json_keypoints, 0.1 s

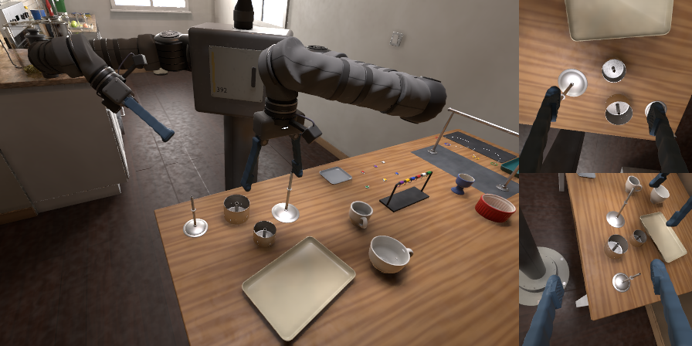R 380 -121 228, -6 71 -70, 78 47 41, 124. L 451 174 190, -1 0 -100, 59 -81 0, 124. Camera 946 204 553, -81 -10 -58, -17 98 6
{"right": {"points": [387.5, -206.1, 312.2, 324.0, -155.1, 198.4, 436.5, -87.2, 257.2]}, "left": {"points": [452.1, 173.6, 310.3, 493.9, 115.4, 190.1, 408.8, 231.6, 190.5]}}

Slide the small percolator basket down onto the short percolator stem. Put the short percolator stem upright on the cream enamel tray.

{"right": {"points": [388.1, -220.9, 273.1, 341.3, -141.7, 178.4, 437.7, -110.2, 220.9]}, "left": {"points": [462.0, 171.2, 289.3, 504.4, 123.3, 169.1, 419.5, 220.3, 169.6]}}
